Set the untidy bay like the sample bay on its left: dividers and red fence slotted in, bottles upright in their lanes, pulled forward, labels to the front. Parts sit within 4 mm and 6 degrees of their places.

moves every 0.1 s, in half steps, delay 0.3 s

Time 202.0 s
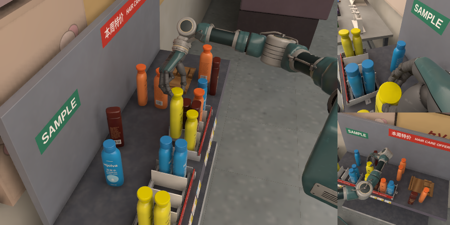C541 R511667473523589461415499447036t515522624i524574626m506572625r490542556l478542551e594630478

R502506496
R503518498
R504544500503502501500
R504570500
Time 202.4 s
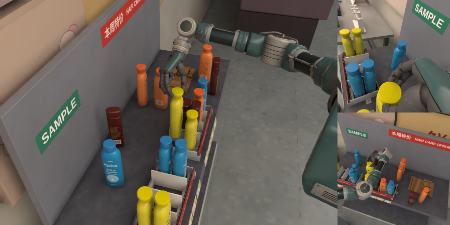C541 R511668474523589461415499447036t515522624i524574626m506572625r490542556l478542551e594630478

R504582500e495528489
R503576498501500502500
R501556494
R501534494
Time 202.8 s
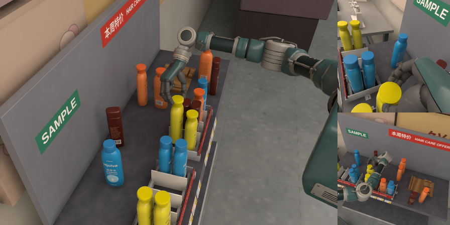C541 R512681474523589461415499448036t515522624i524574626m506572625r490542556l478542551e594635476

R501514497
R501508497t503516497i498489498m500495499
Rt501505499i499496499m500498499
Rt500499500i500501500m500501500
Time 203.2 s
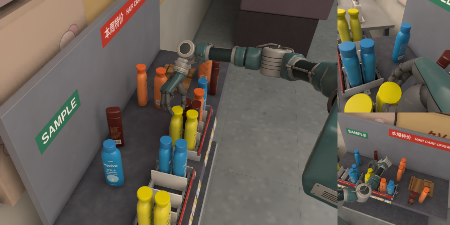C541 R512690474522590462415499448036t515522624i524574626m506572625r490542556l478542551e594639475

R502500496i500502500m500502500
Rt500499500i500502500m500502500
Rt500498500i500502500m500503500
Rt500494500i500505500m500506500r500499501l500499501
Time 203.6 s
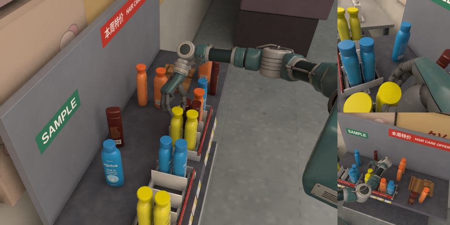C541 R511691474522590462415498448039t515520624i524576626m506573625r490542556l478542551e593639475

Rt500491500i500505500m500507501r500497503l500499504
Rr500498506l500499503
Rt500497500l501499506
Rr500500503
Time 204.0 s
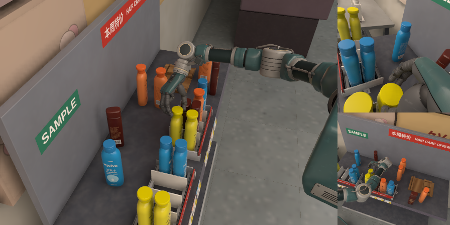C541 R512691474522590462415499448049t515515624i524580626m506579625r490541557l478541552e593639475

Rr500500502
Rr500500502l500500502
Rr500500502
Rr500500502
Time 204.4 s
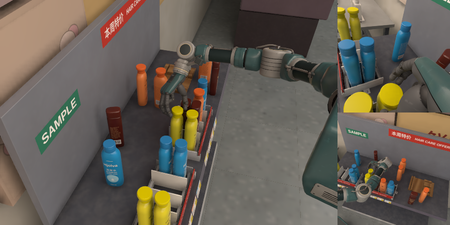C541 R512691474522590462415499448054t515512624i524582626m506581626r490540563l479540558e593639475

Rr500500502l500499501
R502496499
R504496502t500503500i500497500m500497500
Rt500505500i500495500m500495500
R502498499t500505500m500495500
Rt500504500i500495500m500495500
Rt500504500i500494500m500494500
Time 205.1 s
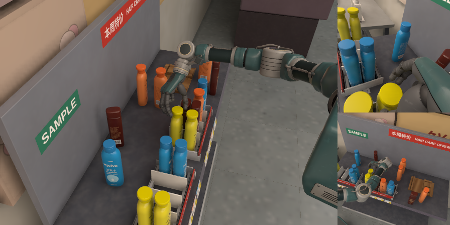C541 R512691475522590462415499448052t515513624i524580626m506580626r490540566l478539560e593639475

Rt500504500i500494500m500494500
Rt500504500i499500500m500494500
Rt499500500i499498500m500499500
Rt500509499i499494499m500496499r500500499l501500499
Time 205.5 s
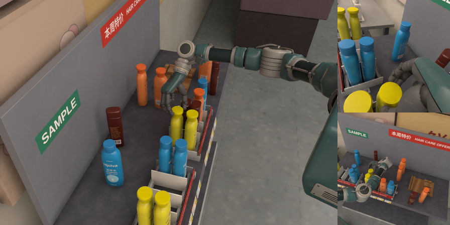C541 R512691475522590462415499448040t515518624i524574626m506573626r490540566l478539560e593639475

Rt501517497i499489498m500492497r500500497l501500497
Ri499491498
R502496496t501518496i499490498m500491497r500500497
R503492493500498500500i499490498m500491497r500500497l501501497
R504492491t502518496i499489498
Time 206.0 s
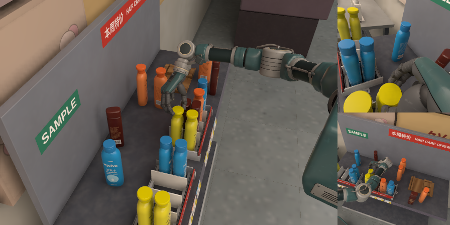C541 R512691475522590462415499448036t515520624i524572626m506571626r490540564l479539558e593639475

R502492492500498500500t502521495i499488497m500490496r500500497
R503494493t503523494i499487497m500489496r500500497l500500498
Rt503524494m500488496l500500498
Rr500501498l500500498
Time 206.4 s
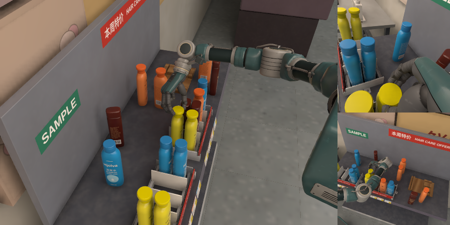C541 R512690474522590462415499447036t514520624i524571626m506571625r490540561l479540555e594639475

Rl500501498
hold
Rr499501499
hold
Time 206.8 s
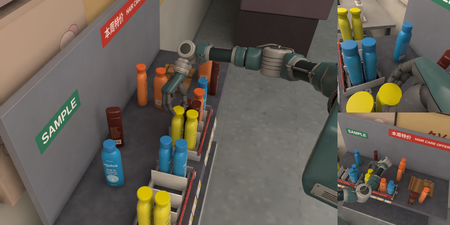C541 R512690474523590462415499447035t514520624i525571626m506570625r491540558l479540553e594639475

hold
Rt504524494r500501499l500501499
hold
R501496494503500501500
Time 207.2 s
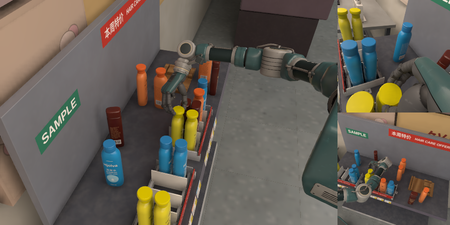C541 R512690474523590462415499447035t514520624i525571626m506570625r490541557l479541552e594639475

hold
R502500496
Rt502518496i498490498m500492498r500501500
R501500497t501506499i499497499m500497499
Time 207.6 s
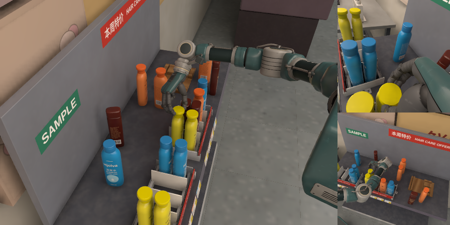C541 R512690474522590463415499447035t515520624i525571626m506570625r490542556l478542551e594639475

Rt500499500i500501500m500501500r500499500
Rt500499500m500501500r500499500
Rt500499500i500502500m500502500
Rt500498500i500502500m500502500
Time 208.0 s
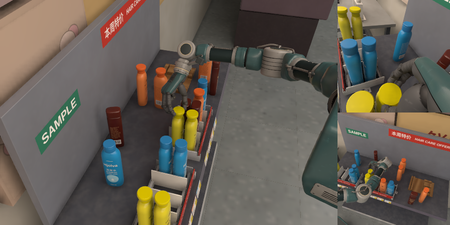C541 R512691474522590463415499447037t516519625i524572626m506571625r490543556l478542551e594639475

Rt500495500i500506500m500507500r500500501l500499501
Rt500493500i500510500m500509500r500498503
Rt500495500i499509500r500499506l500499504
Rt500498500i499505500r500499504
Ri499499500r500500503l501499506
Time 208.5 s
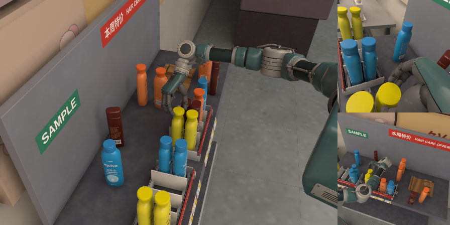C541 R512690474522590463415499447047t515515625i525577626m506576626r490541557l478541551e594639475

Rr500500502
Rr500500502l501499504
Rr500500502l500500502
Rr500500502
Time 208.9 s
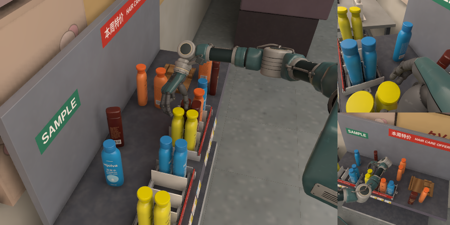C541 R512690474522590463415499447056t515512625i524583626m506582626r490540562l478540556e594639475

Rr500500502l500500501
R503498493r500500502
R504498491t500503500i500498500m500497500
Rt500505500i500496500m500495500
Ri500495500m500495500
R502500496t500504500i500495500m500494500
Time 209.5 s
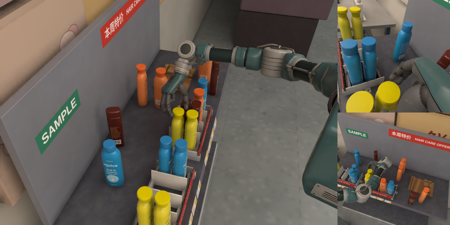C541 R513690474522590463415499447055t515512625i523582626m506582626r490540566l479539560e595639475

Rt500504500i500494500m500494500
Rt500504500i500494500m500494500
Rt500504500i500494500m500494500
Rt499500500i500499500m500497500
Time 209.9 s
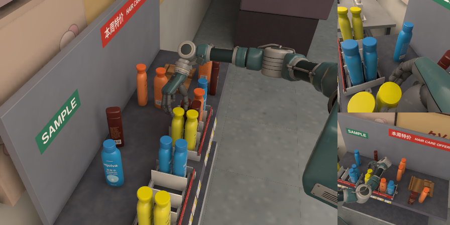C541 R513691473522590463415499447044t515517625i523577626m506575626r490540566l479539560e595639475

Rt500509498i500495498m500496498r500500499l500500499
Rt501518496i499491498m500493497r500500497l500500497
R501498497t502525494i499488497m500490496l501500497
R499494498500498500500r500500497
R499490498i498487497m500488496r500500497l501501498
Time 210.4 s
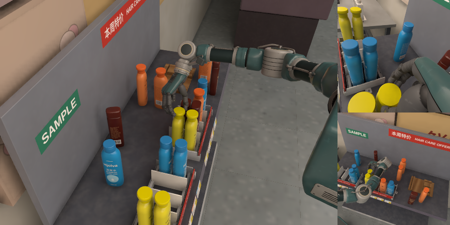C541 R513691473522590463415499447038t515519624i524572625m506571625r490540565l479539559e595639475

R497490499500496500500l501500498
R497492499t503523494r500500497l500500498
Rr500500497l500500498
hold
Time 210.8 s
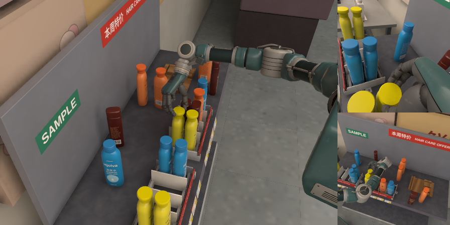C541 R513690474523590463416499446036t515520624i524572625m506571625r490540562l479540556e594639475

Rr500501498l500501498
hold
hold
R500496496r499501498l500501498
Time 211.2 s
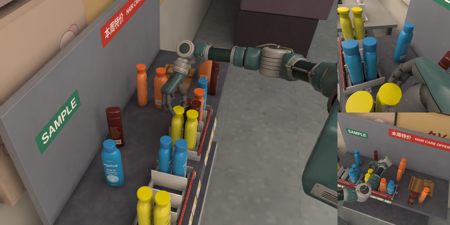C541 R512690474523590463417499445036t515520624i524572625m506570625r491540559l479540554e593638475

R498496497
R498496497
R498498497r500502499
hold
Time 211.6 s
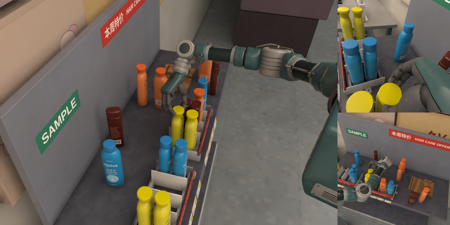C541 R512690474523590463417499445036t515520624i524572625m506570625r490541557l479541552e593638475

R501500497t502518496i499491498m500492497r500501500
Rt501506499i500497499m500497499r500499500
Rt500499500i500501500m500501500
Rt500499500i500501500m500501500
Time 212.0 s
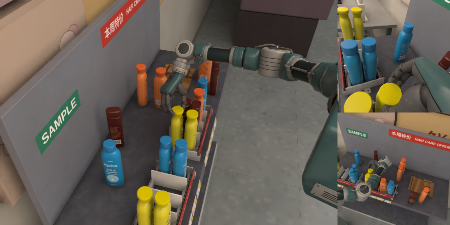C541 R512690474523590463417499445036t515520624i524572625m506570625r490543556l478541551e592638474

Rt500499500i500502500m500502500
Rt500498500i500502500m500502500
Rt500495500i500505500m500507500r500499502l500499501
Rt500493500i499509500m500509500r500499504l500499503
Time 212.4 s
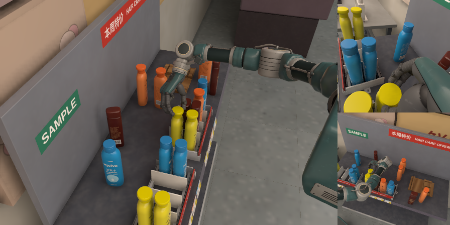C541 R512690474523590463417499445040t515518624i524573625m506572625r490542556l478541551e592638474

Rt500495500i499509500m500507500r500499507l500498506
Rt500498500
Ri501500500r500499504
Ri500497500r500500502l501500502
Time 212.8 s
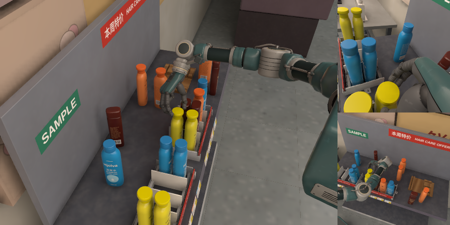C541 R512690474523590463417499445053t515513624i524581625m506580625r490541558l478540553e592638474

Ri500497500r500500502
Rr500500502l501500502
Rl500500502
Rr500500501
R502500492
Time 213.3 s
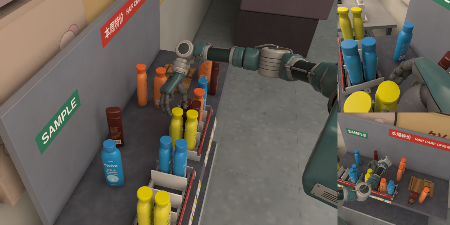C541 R512690474523590463417499445055t515512624i523582625m506582625r490540565l479539558e592638474

R503500489t500503500i500497500m500497500
R504500491t500505500i500495500m500495500
Rm500495500
Rt500505500i500495500m500495500
Rt500504500i500495500m500495500
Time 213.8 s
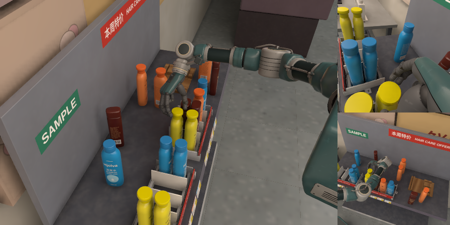C541 R512690473523590463417499445052t515513624i523580625m506580625r490540566l479539559e593639475

Rt500504500i501500500m500495500
Rt500504500i500502500m500495500
Rt500499500m500498500
Rt501507499i499494500m500496499l500500499
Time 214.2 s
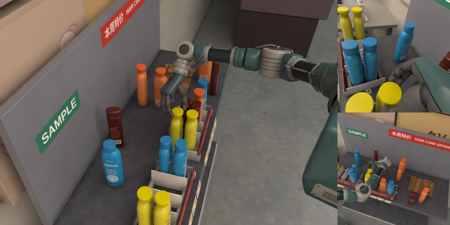C541 R512690473523590463417499445041t515518624i524575626m506574625r490540566l479539559e593639475

Rt501515497i499490498m500493497r500500497l501500497
Rt502521495i499488498m500490496
R501494497t501516496i500492498m500492497r500500497
R502490499501498502500i499491499m500492498r500500497l501500498
Rt501517497m500491498l500500498
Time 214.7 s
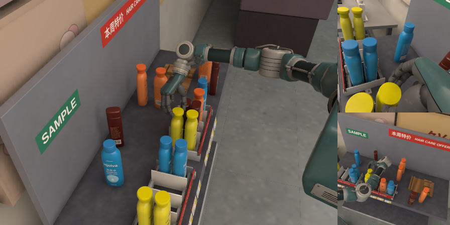C541 R512691473523590463417499445037t515521624i523573625m506572625r490540564l479539558e593639475

R502492499500498500500t502519495i499490498m500490497r500500497l500500498
R502494499t502522495i499489498m500489497r500500497l500500498
R502496499t503523494i499488497m500489496l500501498
Rr500501498l500501498
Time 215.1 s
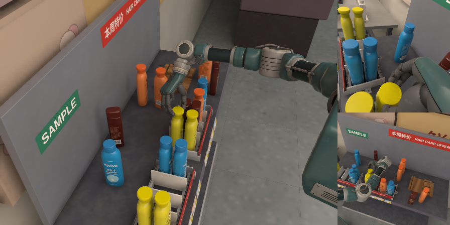C541 R512690474523590464417499444036t514521624i524573626m506571625r491540561l479539555e593639475

Rl500501498
hold
Rr499501499l500501499
hold
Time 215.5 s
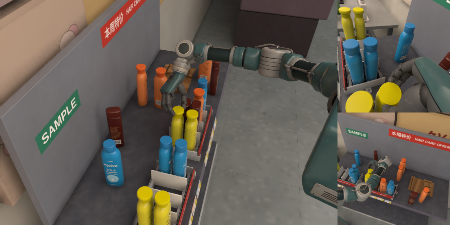C541 R512690474524590464417499444036t514521624i524572625m506571625r491540558l479540553e592638475

hold
Rr500501499
R502496499
hold
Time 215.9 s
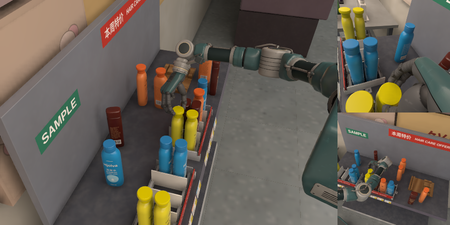C541 R512690474524590464417499444036t514521624i524572625m506571625r490541557l478541551e592638475

hold
R501498497
R501502497t503518496i499492498m499492497r500501499
Rt501506499i500497499m500497499
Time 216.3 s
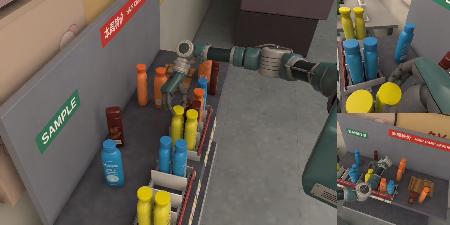C541 R512690475524590464417499444036t514521624i524572625m506571625r490542556l478541551e592638475

Rt500499500i500501500m500501500r500499500
Rt499499500i500501500r500499500
Rt500498500i500502500m500502500
Rt500498500i500502500m500502500
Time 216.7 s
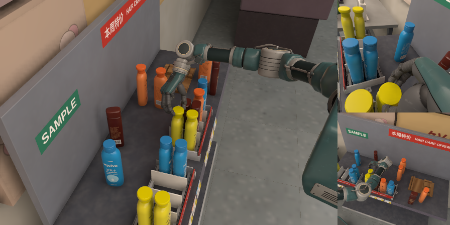C541 R512691475524590464417499444037t515520624i524573625m506572625r490543556l478541551e592639474

Rt500495500i500505500m500506500r500500502l500499501
Rt500494500i499507500m500508500r500499504l500499504
Ri499507500l500499503
Rt501497500i499505500r500499506l501499506
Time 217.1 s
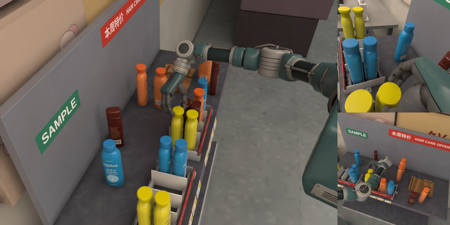C541 R512690475523590464417499444044t514517624i524577625m506575625r490542557l478541551e592639474

Ri500501500
Ri500498500r500500504l501499504
Rl500500502
Rr500500502
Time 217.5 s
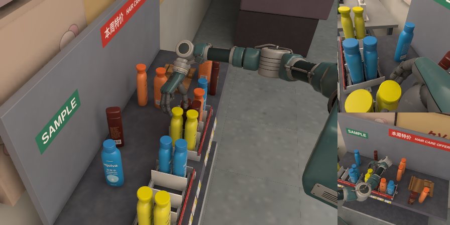C541 R512690475524590464417499444056t515512624i523584625m506582625r490540563l479539557e592639474

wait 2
R498476501t500499500i500501500m500501500
R493454504500502500500t500497500i500503500m500503500
R479448497498510501500
R466460484494524501500e498488504
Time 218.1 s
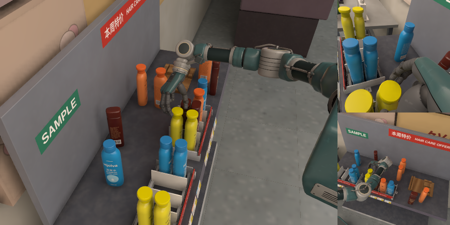C541 R512689475524590464417499444055t515512624i523582625m506582625r490540566l479539559e592638474

R448476462488542503500e510502505
R435492446483556503500
R425500434479564504500
R421500431479568504500
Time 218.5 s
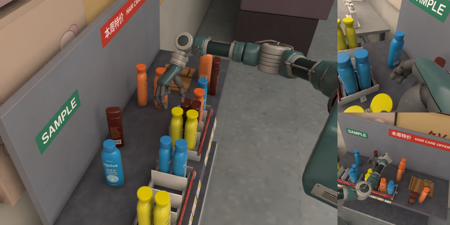C541 R505681472516589456409496458060t515509624i524584625m506585625r490540566l479539559e593635476

R420500430479570504500e513516499
R421500431480568506500e502504499
R434498440483558506500e493494500
R446498449486548504500
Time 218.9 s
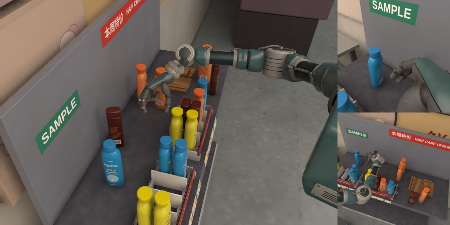C541 R488681458491581442400492505060t515509624i524585625m506585625r490540566l479539559e597640475

R452498454488542503500
R453498452486540504500e473516484
R455500451486540504500e473544472
R456500452488542503500
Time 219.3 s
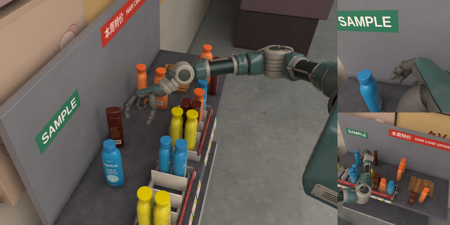C541 R475680448468574441409493541060t515509624i524585625m506585625r490540566l479539559e594638475

R457498458488540503500
R460498463489536502500
R470498471492528503500
R485498484497516502500
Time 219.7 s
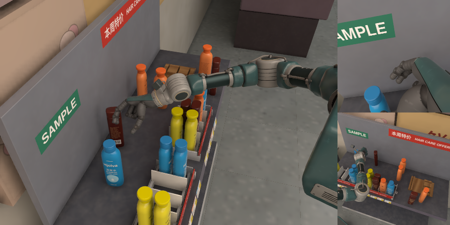C541 R465680439450567445424497565060t515509624i524585625m506585625r490540566l479539559e588648468

hold
hold
hold
hold
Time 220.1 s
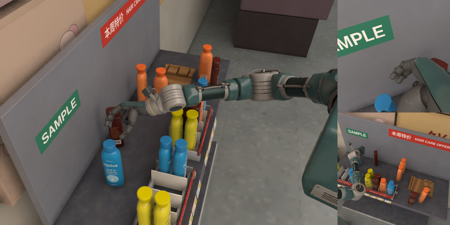C541 R460680436443565450433499574060t515509624i524585625m506585625r490540566l479539559e584654463

R495514489t500505500i500495500m500495500
R491530482
R487544475t500501500i500499500m500499500
R484546475t500507500i500498500m500498500r500500499
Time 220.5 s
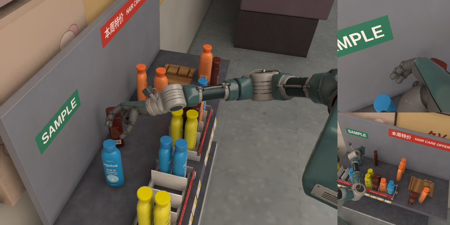C541 R460681436443565450433498574059t515510624i524584625m506584625r490540566l479539559e584655462

R486540478t500501500r499500500
R490526485500500500500t500505500i500496500m500496500r500500499e487506487
R495516492t500501500i500498500m500498500r500500501
R497508495t500504500i500495500m500495500
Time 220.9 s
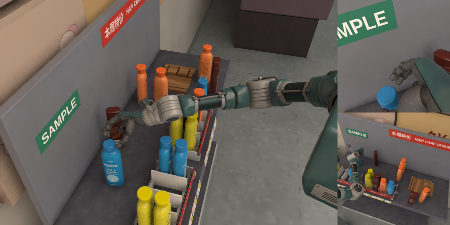C541 R457690431443565450433498574049t515516624i523580625m506580625r490540565l479539559e581660457

Rt500506499m500497499r499500500
Rt501514498i500493499m500493499r500500497l500500498
Rt500501500i500499500m500499500r500501500l501500500
Rt500505499i500496499m500496499r500500499l501500499
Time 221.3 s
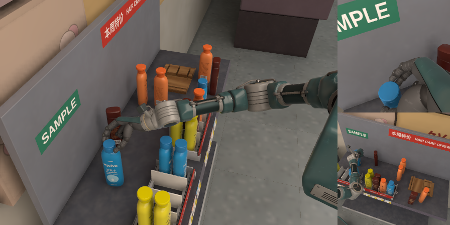C541 R456692430443565450433499574042t515519624i524576625m506575625r490540566l479539559e580660456

Rt501512498i499492499m500493499r500500497l500500498
Rt502519495i499489498m500491497r500500497l500500497
R501496497t502519495r500500497
R502482496t502521495i499488498m499489497r500500497l501501498
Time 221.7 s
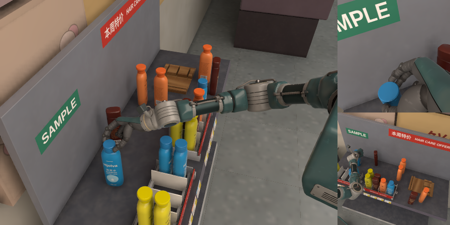C541 R456692430443565450433499574036t515522624i524574625m506573625r490540564l479539558e580660456

R503462493i499487498l501501498
R513448487r500500497l501501498
R528446477r500501497l500500498
R544450468e523494518
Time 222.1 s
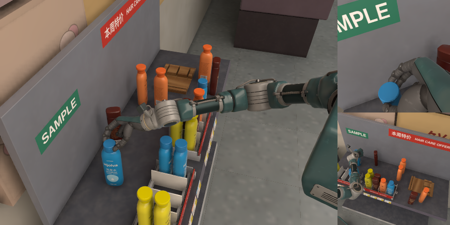C541 R456689430443565450433499574035t514523624i524573625m506572625r490540560l479540555e580659457

R550458464t504522494r500501498l500500498e527498516
R545470467e522502512
R532480475e514502508
R516488485r499501499l500501499e508500505
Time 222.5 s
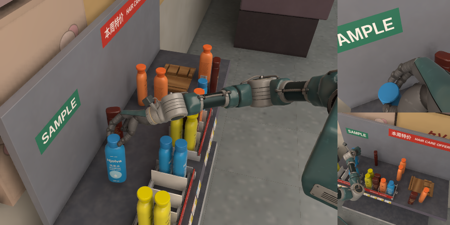C541 R464680425443565450433499574034t514523624i524572626m506572625r490541558l479540553e585658460

Re501498502
hold
hold
hold
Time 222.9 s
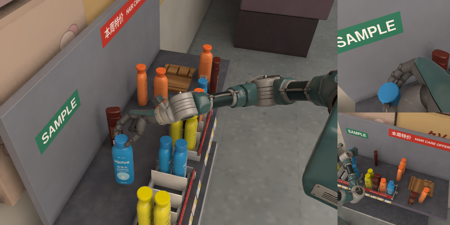C541 R468677422443565450433499574034t514523624i524573626m506572625r490542556l478541551e587659461

B501497500
B503491500
B506483500
B508476500
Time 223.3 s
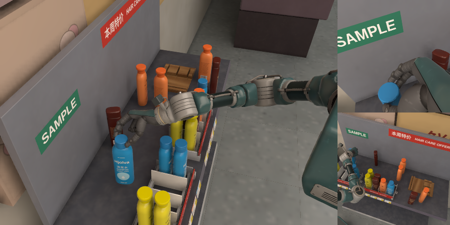C541 R468677422444565450433499574034t514523624i524573626m506572625r490542556l478541551e587659461

B510470500
B512465500
B514460500
Rt505522494i498488497r500501499 B515456500
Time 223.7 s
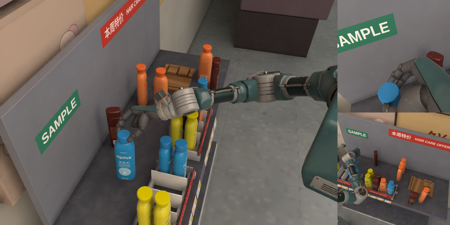C541 R471678431444565450433499574034t514523624i524573626m506572625r490542556l478541551e589659470

B517452500
B518448500
B519445500
B519443500
